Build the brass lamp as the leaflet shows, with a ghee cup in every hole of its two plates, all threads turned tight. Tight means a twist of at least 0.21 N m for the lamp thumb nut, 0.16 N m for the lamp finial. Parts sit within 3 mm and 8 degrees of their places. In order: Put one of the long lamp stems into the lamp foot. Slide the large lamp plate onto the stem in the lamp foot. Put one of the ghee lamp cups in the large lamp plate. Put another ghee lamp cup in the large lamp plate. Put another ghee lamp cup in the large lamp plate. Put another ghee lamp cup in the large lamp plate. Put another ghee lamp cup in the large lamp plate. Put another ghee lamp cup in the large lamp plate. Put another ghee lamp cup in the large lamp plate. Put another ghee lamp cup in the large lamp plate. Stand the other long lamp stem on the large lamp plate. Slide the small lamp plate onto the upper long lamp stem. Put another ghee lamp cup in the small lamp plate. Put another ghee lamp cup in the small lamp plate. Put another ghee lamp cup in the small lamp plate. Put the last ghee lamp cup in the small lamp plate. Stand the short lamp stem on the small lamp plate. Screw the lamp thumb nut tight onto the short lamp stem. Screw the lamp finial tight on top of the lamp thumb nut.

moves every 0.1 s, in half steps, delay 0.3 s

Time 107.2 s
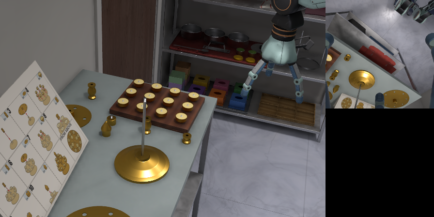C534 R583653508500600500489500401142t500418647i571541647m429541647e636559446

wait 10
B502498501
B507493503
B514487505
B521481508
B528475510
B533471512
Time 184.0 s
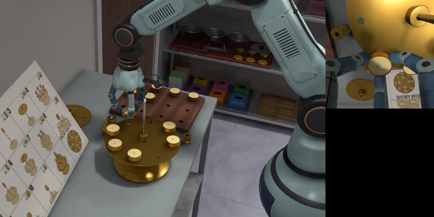C534 R487688520500600500427500432034t500475646i522512646m478513646e556577499

hold
hold
hold
R501502501
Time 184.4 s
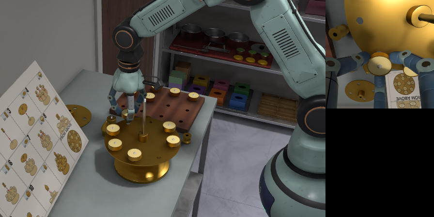C534 R487689520499600500427499432034t500475646i522512646m478513646e556578499

R501506501
R500510500
R500510500
R500510500
R500510500
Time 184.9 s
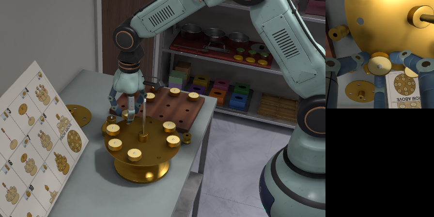C534 R487690520499600500427499432034t500475646i522512646m478513646e556578499

R500510500
R500510500i493495497m508497497
R500508500
R500504500
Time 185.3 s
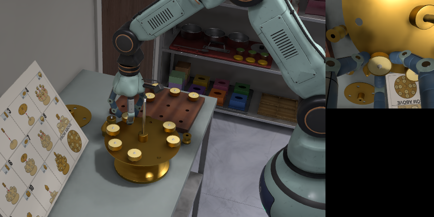C534 R487692520499600500427499432034t500475646i522512646m478513646e554579500

R500502500
hold
hold
R500498500t500504499i494497498m505497498
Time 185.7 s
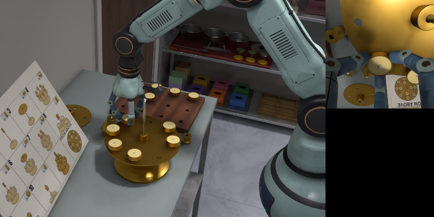C534 R487694520499600500427499432034t500474646i522512646m478513646e554579500

R500496500t500501499i498499499m502499499
R500494500t500499500i501501500m499501500
R500492500t500497500i503501500m497502500
R500476500t500495500i504502500m496503500
R501462501t500491500i508505500m493504500
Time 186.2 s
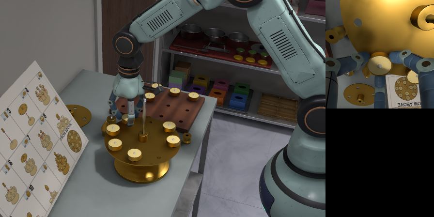C534 R487694520499600500427499432035t500474646i522512646m478513646e554579500

R503458508500506500500t500494500i506504500
R505466521500512500500i504503500
R511482547500518500500
R518502573501526499500
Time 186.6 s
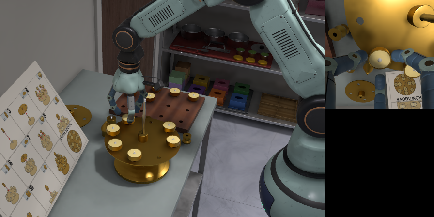C534 R487689520499600500427499432046t500468646i527515647m474516646e556577499

R524518591501536499500
R526526598500542500500
R526532600500546500500
R526534600501546499500
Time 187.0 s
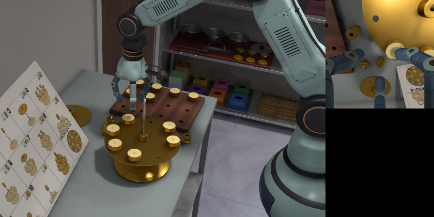C534 R489685530499600500418499443054t500465646i531517647m470518646e558576502

R527536602501546499500
R526534600501546501500
R525536595501542501500
R522536587503534500500
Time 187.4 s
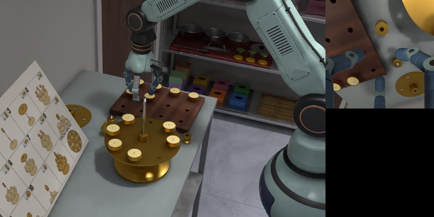C534 R495691552500600499404500473054t500465646i531517647m470518646e556581513

R517536571503526500500
R513534552500518500500
R509532526
R502530510503502500500
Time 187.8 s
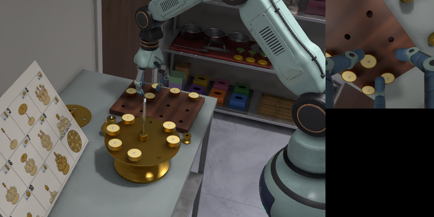C534 R500699573500600500400500504054t500465646i531517647m470518646e554589525

R500518500
hold
hold
R500500500
